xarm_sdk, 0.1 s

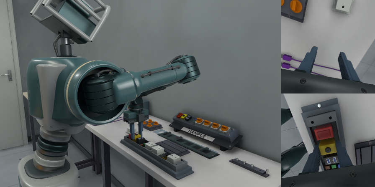R 335 30 906, 0 0 -100, 100 -1 0, 33. L 417 308 963, 1 0 -100, -99 -11 -1, 47. Base. Camera -203 -780 1288, 56 81 -18, 82 -57 -1
right.set_servo_cartesian([335.2, 30.0, 906.0, 179.7, -0.2, 89.7])
right.set_gripper_position(252)
left.set_servo_cartesian([417.3, 307.8, 963.1, -179.3, -0.1, -83.7])
left.set_gripper_position(364)
base.move(0.0, 0.0, 0.0)

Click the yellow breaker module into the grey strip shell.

right.set_servo_cartesian([335.3, 30.0, 890.0, 180.0, -0.3, 89.8])
right.set_gripper_position(3)
left.set_servo_cartesian([417.9, 308.1, 962.3, -179.4, -0.1, -83.7])
